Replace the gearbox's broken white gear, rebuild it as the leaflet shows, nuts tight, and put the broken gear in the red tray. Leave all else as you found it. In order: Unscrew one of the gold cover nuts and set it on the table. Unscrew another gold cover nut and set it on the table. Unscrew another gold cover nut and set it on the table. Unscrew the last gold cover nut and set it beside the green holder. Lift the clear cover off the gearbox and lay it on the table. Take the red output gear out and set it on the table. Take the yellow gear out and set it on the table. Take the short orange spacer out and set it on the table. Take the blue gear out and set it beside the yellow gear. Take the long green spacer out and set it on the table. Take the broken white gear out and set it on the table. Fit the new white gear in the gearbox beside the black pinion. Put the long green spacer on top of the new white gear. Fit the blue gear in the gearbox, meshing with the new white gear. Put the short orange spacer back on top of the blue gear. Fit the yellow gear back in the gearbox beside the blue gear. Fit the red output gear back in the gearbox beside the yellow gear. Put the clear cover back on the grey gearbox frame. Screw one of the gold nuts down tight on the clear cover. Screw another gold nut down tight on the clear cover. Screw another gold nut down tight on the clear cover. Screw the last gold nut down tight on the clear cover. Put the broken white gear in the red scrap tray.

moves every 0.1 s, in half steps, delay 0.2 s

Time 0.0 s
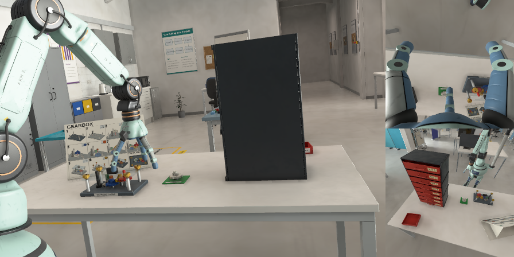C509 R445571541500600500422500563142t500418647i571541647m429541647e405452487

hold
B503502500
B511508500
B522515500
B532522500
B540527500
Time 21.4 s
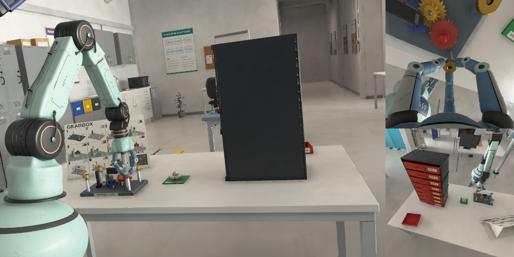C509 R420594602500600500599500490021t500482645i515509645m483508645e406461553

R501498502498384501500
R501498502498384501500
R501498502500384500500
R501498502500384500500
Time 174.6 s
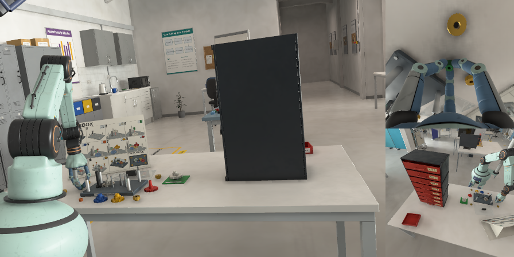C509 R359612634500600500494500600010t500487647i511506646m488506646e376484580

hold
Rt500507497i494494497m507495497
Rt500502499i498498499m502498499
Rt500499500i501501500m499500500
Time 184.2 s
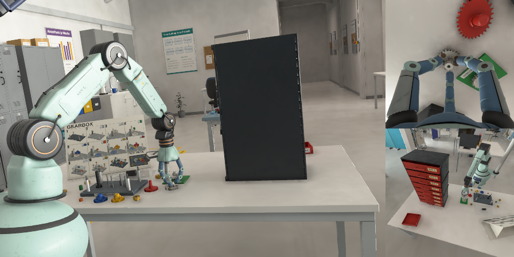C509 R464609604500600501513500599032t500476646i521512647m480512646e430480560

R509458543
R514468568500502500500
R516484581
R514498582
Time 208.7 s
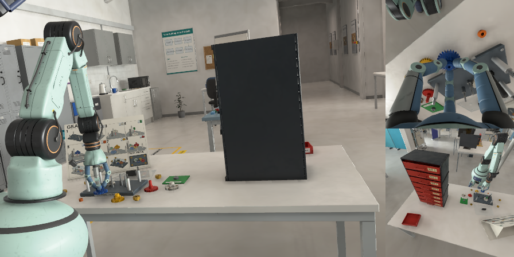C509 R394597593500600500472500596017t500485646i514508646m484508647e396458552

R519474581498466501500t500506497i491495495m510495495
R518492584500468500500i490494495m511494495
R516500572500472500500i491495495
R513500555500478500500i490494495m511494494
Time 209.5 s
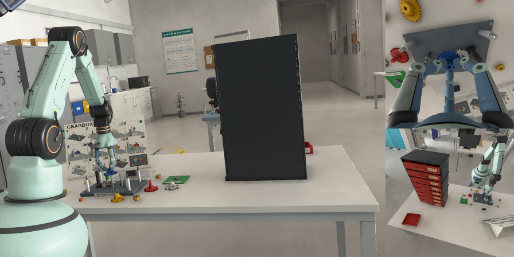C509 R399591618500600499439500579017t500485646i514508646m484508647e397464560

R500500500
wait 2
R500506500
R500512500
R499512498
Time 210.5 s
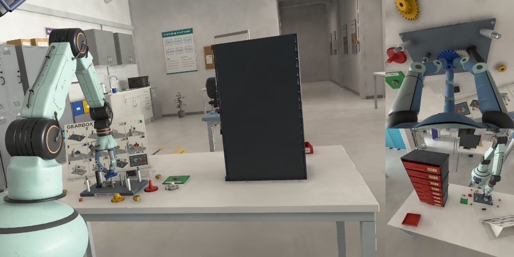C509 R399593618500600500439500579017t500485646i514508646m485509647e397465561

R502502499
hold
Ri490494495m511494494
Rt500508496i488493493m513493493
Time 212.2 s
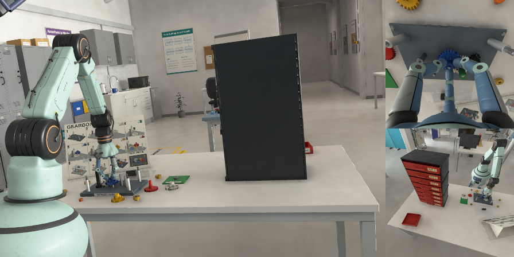C509 R399601618500600500423500564017t500485646i514508646m485508647e398469565

R500504500500484500500
R500506500500498500500t500508496i489493494m512494493
R500506500500512500500t500509496i488493493m513494493
R501506502500520500500t500506497i491495495m510495495
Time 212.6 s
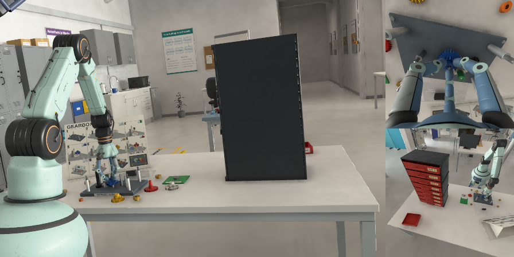C509 R399602618500600500416500554017t500484646i514508646m485508647e398469566

R500506500500524500500
R500506500500516500500t500508497i489494495m511494494
Rt500509496i488494494m512493493
Rt500510496i486493493m514493493
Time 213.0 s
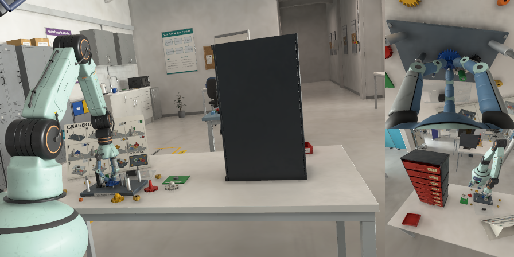C509 R399602618500600501424500565017t500484646i514508646m485508647e398470566

Rm514492492
hold
Rt500505497i491496495m509495495
Rt500497499i500501499m500500498
Rt500491501i507505501m494504500
Rt500490501i508506501m492505500
Rt500491501i509506501m493504501
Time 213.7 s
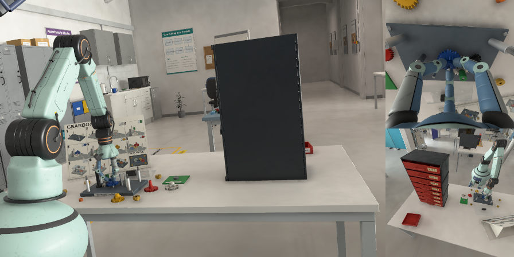C509 R399602618500600501426499567017t500484645i515508646m485508646e398470566

Rt500496500i504503500m497502500
Rt500500501i501500500
R500498500t500501500
R500494500
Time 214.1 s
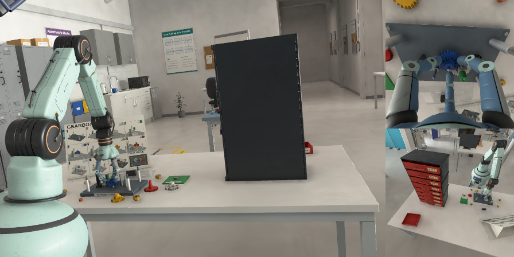C509 R399603618500600500426500567037t500473647i523513646m478513646e398470567

R499486498
R494472494500496500500
R487458489500494500500
R470456476500490500500
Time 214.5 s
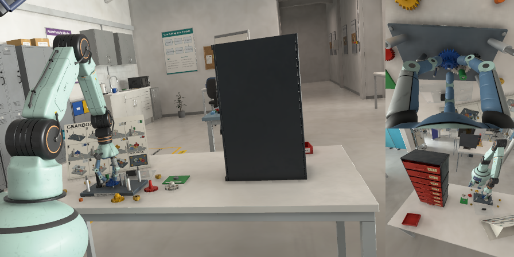C509 R399601618500600500425500566036t500474647i523513646m478513646e398469566

R449462460499488498500
R432476445500486500500
R423494438498486501500
R425514441498486501500
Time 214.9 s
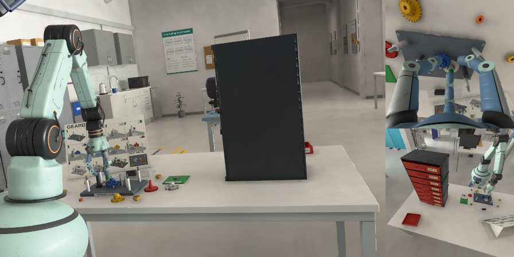C509 R388592609500600501419500559036t500474647i523513646m478513646e393460556

R435532447498486501500
R451548459498488501500
R467558475500488500500
R480556486501490502500
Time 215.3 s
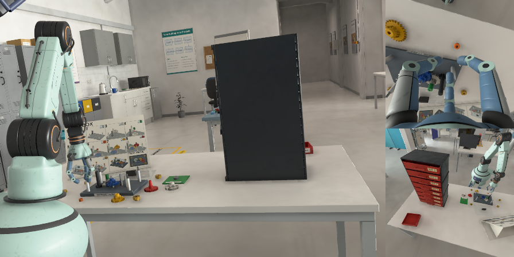C509 R374598597501600500414501551036t500474647i523513646m478513646e387460556

R492546493499494503500
R498528497
R500514500500498500500
R500506500
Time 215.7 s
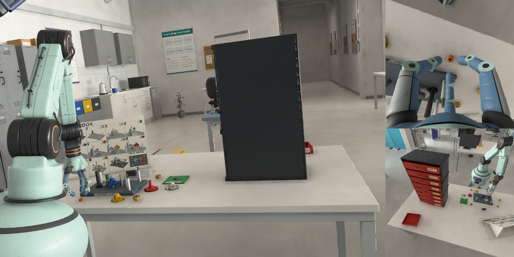C509 R371608595500600500411500546036t500474647i523513646m478513646e385464563

R500502500
hold
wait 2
R500508500t500502499i498499499m502499499
R499518498t500506498i493496498m506496498
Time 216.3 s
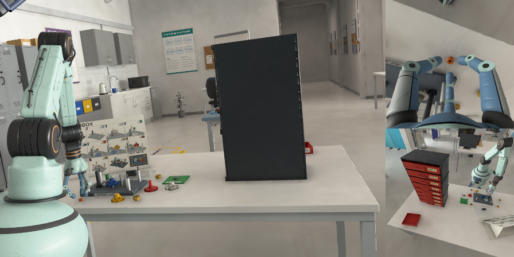C509 R371609595500600500411500545036t500474647i523513646m478513646e385466564

R499520498t500501500i498499500m501499500
R499518498t500504499i494497498m505497498
R500512500t500499501i500500501m500500501
Rt500504499i495497498m505497499
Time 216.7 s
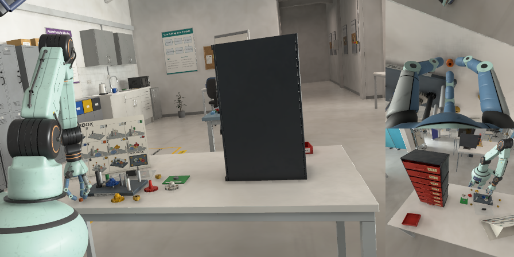C509 R371612595500600500411500545028t500478645i519510645m481511645e385468566

R500502500t500500501i500500501m499500501
Rt500498501i503502501m497502501
Rt500497501
Ri503502501
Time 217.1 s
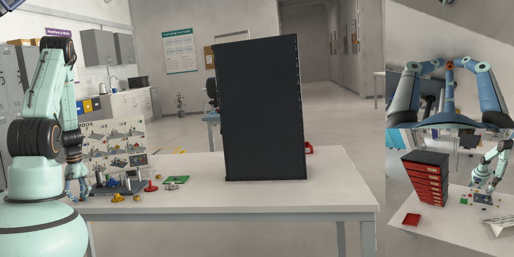C509 R371613595500600500411500545025t500479646i517510645m482510645e384469568

Rt500506500i496498501m504498501
Rt500512500i491495500m509495500
Rt500511500i490494500m510494500
Rt500502499i496498498m504498498
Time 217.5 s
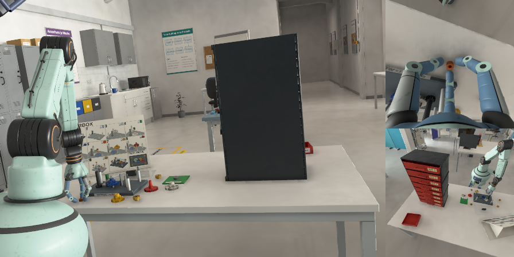C509 R371613595500600500411500545024t500480647i517510647m482510647e384469568

Rt500504497i492496496m507496496
Rt500509495i488493493m512493493
Rt500510495i487493493m512493493
R500496500t500509496
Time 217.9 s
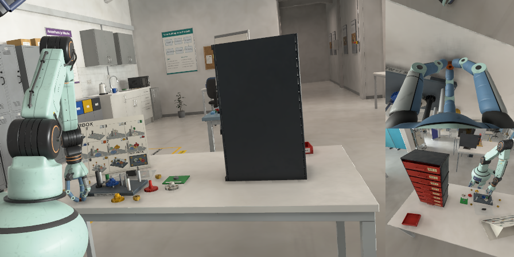C509 R371613595500600500411500545012t500487646i512507646m487507646e384469568

R500488500
R501472502500504500500
R504456502500512500500
R512438509500518500500
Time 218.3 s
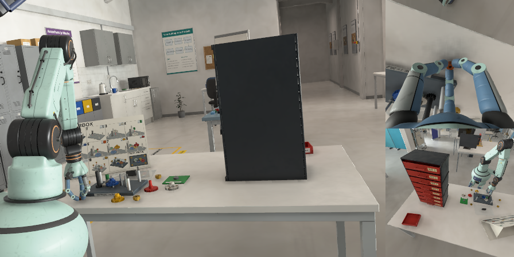C509 R371610595500600500412500547010t500488645i512507646m488506645e385467565

R524426518500522500500
R541434532500524500500
R555450544500526500500
R568472555500526500500
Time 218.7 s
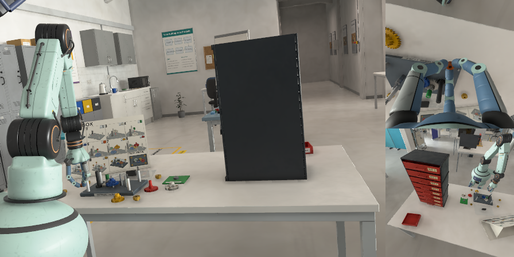C509 R375597598500600501419500558010t500488645i512507646m488506645e387460557

R575490563500528500500
R572502558499526498500
R560506549499520498500i488492493m512495494
R543510535500514500500
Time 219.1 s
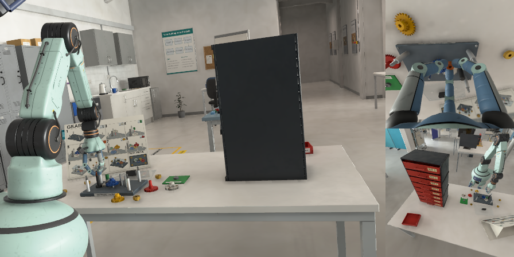C509 R392592612500600500434500575010t500488645i512507646m488506645e395462558

R529512523502510499500
R516510512502508499500
R506506506
hold
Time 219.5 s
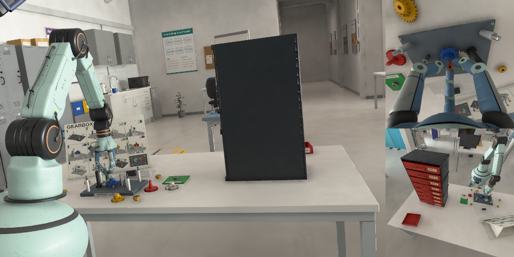C509 R399594618500600500440500580010t500488645i512506646m489507645e397465561

hold
hold
Ri486494493m510493495
R500502500
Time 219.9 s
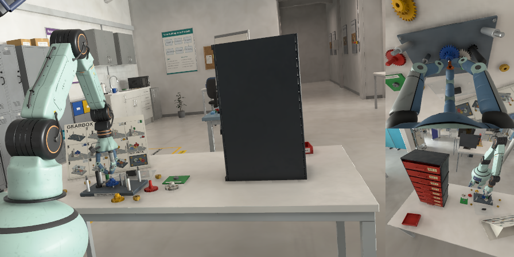C509 R399595618500600500441499581010t500488645i512505646m489507645e398466562

R501506497499500498500
R501510497
R500512500i488493493m512494493
R500510500
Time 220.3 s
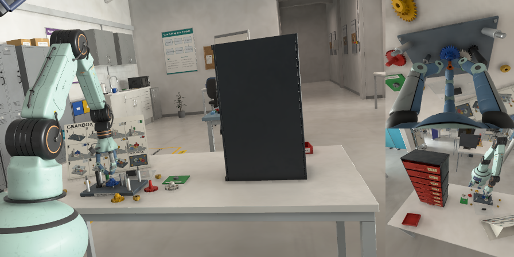C509 R399596618500600500441500581010t500488645i511506646m488506646e398466562

R500510500
R500510500
hold
hold
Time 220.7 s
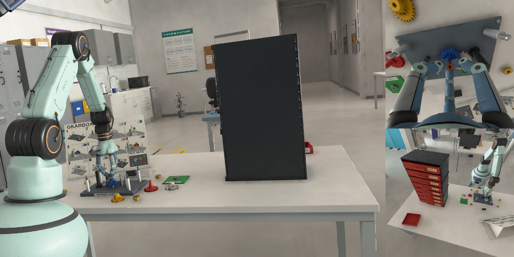C509 R399598618500600500441500581010t500488646i512506646m488507646e398467564

hold
R500506500
R500510500
R500508500
R500504500
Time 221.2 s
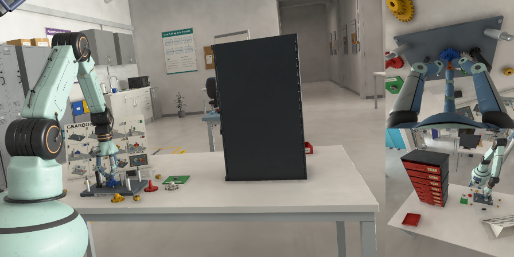C509 R399599618500600500441500581010t500488646i512506646m488507646e398468564

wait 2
Rt500504498i493497496m505497497
Rt500501500i499500500m501500500
Rt500498500i502501500m498501500
Rt500496500i504502500m497502500
Rt500492500i507504500m493504500
Rt500492500i507504500m493504500
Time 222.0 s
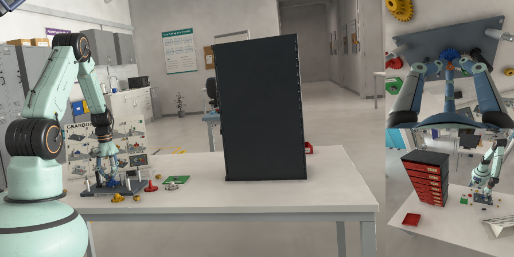C509 R399600618500600500441500581014t500486646i513507646m487508646e398468565

Ri504503501m496503501
Rt500498501
R500498500
R500492500
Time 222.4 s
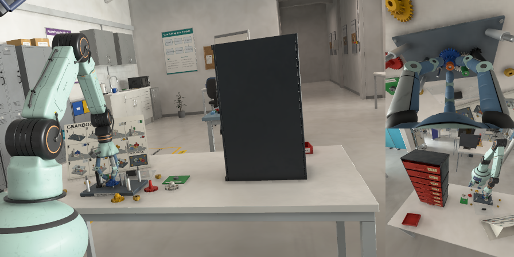C509 R399600618500600500441500581029t500478646i520511647m480511646e398468565

R501480495500504500500
R503468489500508500500
R509468476500512500500
R516476456500516500500
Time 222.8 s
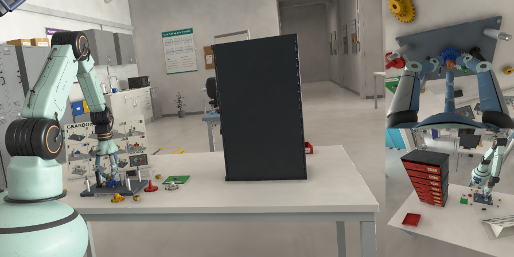C509 R400596617500600500444500583030t500477647i520511647m480512647e398466562

R522488437500520500500
R527496422500524500500
R532502415500526500500
R533510412500526500500
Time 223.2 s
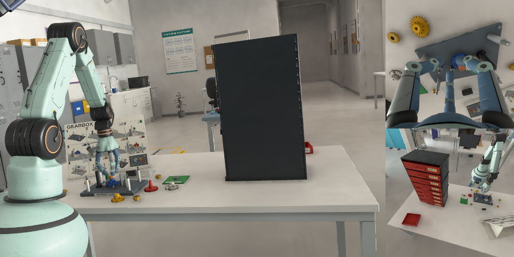C509 R404593604500600501457500590030t500477647i520511647m480512647e400459553

R526522425497524499500
R520534442497520499500
R513540463500516500500
R509538479500512500500
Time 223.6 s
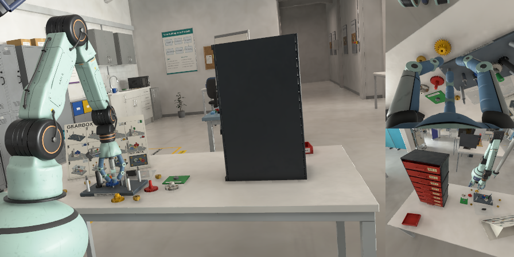C509 R411597588500600500474500596030t500477647i520511647m480512647e403457549

R504528491499508498500
R501516497499506498500
R500508500
R500504500
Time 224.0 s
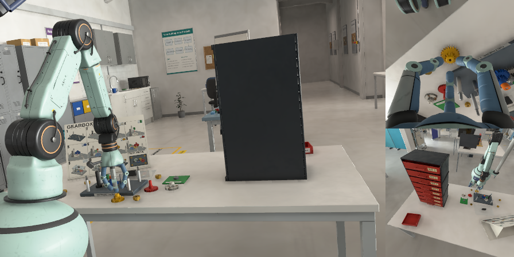C509 R412603585501600500480500598030t500477647i520511647m480512647e405460552

hold
hold
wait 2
R500510500499500503500t500498500i501501500m498501500
R500520500
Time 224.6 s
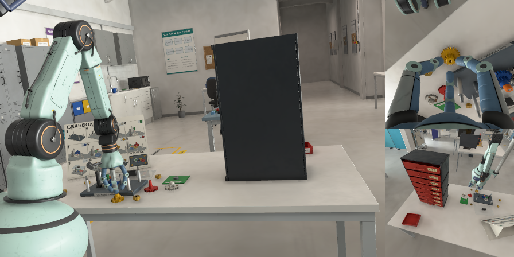C509 R412604585501600500481500598030t500477647i520511647m480512647e405461553

R500524500
R498520501
R498514501
hold
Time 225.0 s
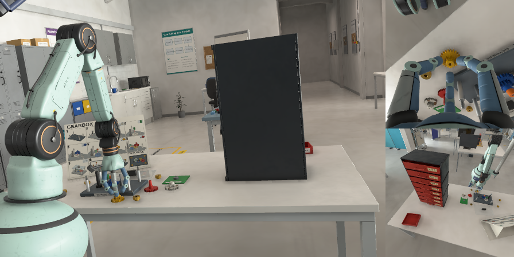C509 R412608585500600500481500598033t500476647i521512647m479513647e407463556

R500502500
hold
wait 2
Rt500506500i495497500m504497500
hold
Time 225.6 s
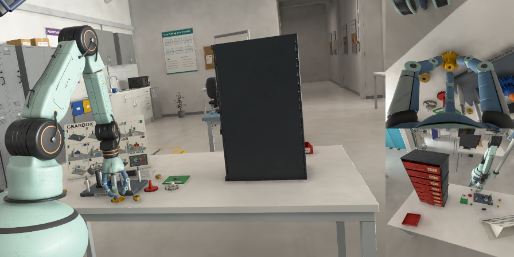C509 R412610585500600500481500598033t500475647i521512647m478513647e407465557

Rt500506500i495497500m505497500
Rt500506500i495497500m505497500
Rt500506500i495497500m505497500
Rt500501499i498499499m501499499
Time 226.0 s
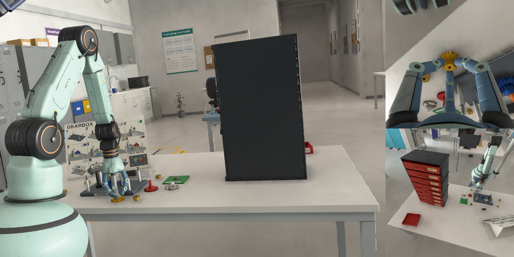C509 R412610585500600500481500598020t500483647i515509647m483510647e407465557

Rt500504497i494496496m506497497
Rt500506497i492495495m507496496
R500500500t500507497i492495496m508496496
R500496500i492495496m508496496
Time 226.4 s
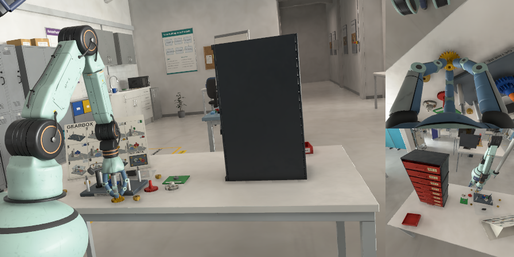C509 R412610585500600500481500598014t500485646i513507646m486508646e407464557

R501482502500502500500t500507497i491495496m509495496
R500464504500510500500t500508497i489494495m510494495
R499446510500518500500t500509496i488493494m511494494
R499432523500522500500i487493493m513493493
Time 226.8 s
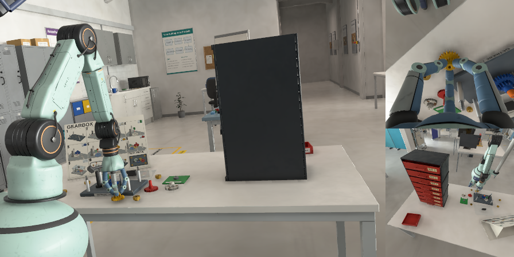C509 R412605585500600500484500599014t500486646i512507646m486508646e406462554

R497432543500526500500
R495444563500528500500
R494464582500530500500
R493484596500530500500
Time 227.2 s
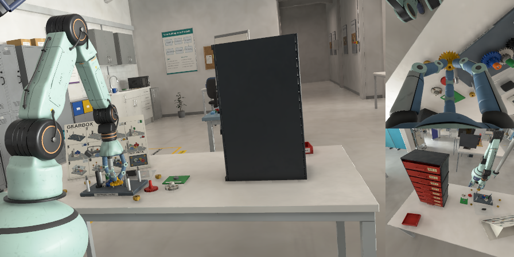C509 R411593592500600500501500600013t500487646i512507646m486508646e403456548

R493496594500528500500
R494502582500526500500
R494504566500520500500
R496506549503514501500
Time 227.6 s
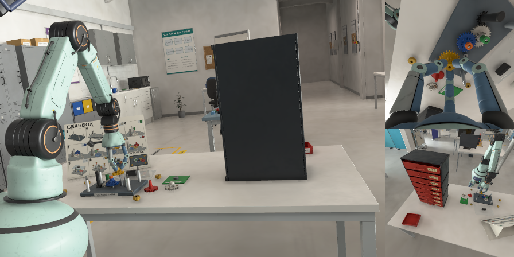C509 R409589614500600499525501597013t500487646i512507646m486508646e401462557

R497506532503510501500
R499504514i486493492
R500502504500502500500
hold
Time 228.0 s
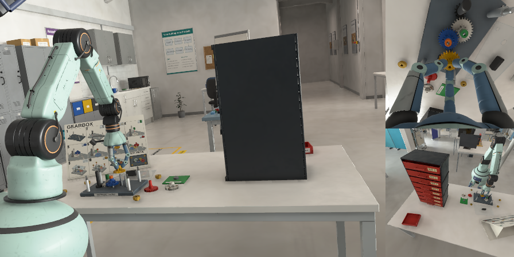C509 R408591621499600500533501594013t500487646i512507646m486508646e401466561

hold
R498504501502500499500
R498508501
R497510499
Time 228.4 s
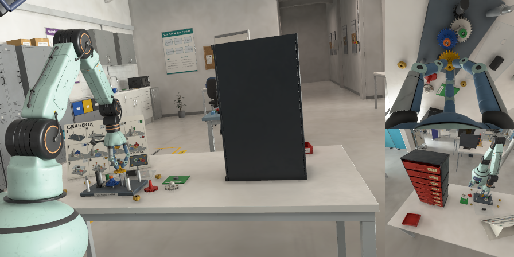C509 R408591622500600500533500594013t500487646i512508646m486508646e401466561

R499510498
R500510500
R500510500
R500506500
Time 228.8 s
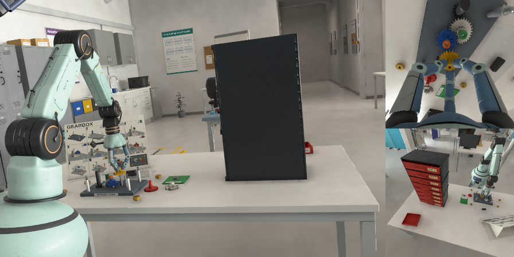C509 R408593622500600500533500594013t500487646i512508646m486508646e401467562

Rt500509496m514492492
hold
R500500500
R500502500
R500512500
R500520500500498500500
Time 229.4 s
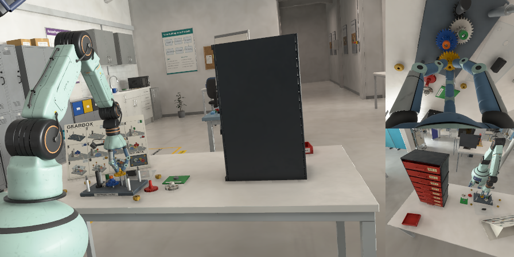C509 R408594622500600500533500594013t500487646i512508646m486508646e401467563

R500516500500492500500
R500510500500486500500
R500504500500482500500
R500502500500482500500
